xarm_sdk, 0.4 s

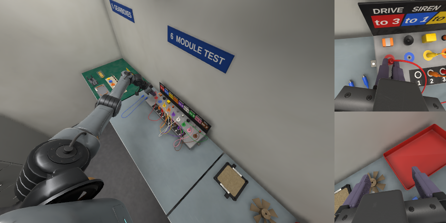R 454 -431 223, 68 -30 -67, -41 -91 0, 94. L 553 659 99, 48 -13 -87, -28 -96 -1, 11. Base. Head 50 55. Camera 206 56 802, 37 45 -82, 77 -64 0
right.set_servo_cartesian([453.7, -430.9, 223.5, 179.7, -47.9, -23.8])
right.set_gripper_position(850)
left.set_servo_cartesian([552.8, 658.9, 98.8, -179.6, -29.7, -16.4])
left.set_gripper_position(102)
base.move(0.0, 0.0, 0.0)
head.move(50.5, 54.8)

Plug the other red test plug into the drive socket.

right.set_servo_cartesian([453.5, -430.9, 223.4, 179.7, -47.8, -23.8])
left.set_servo_cartesian([555.6, 658.5, 80.3, -180.0, -29.3, -15.0])
left.set_gripper_position(3)
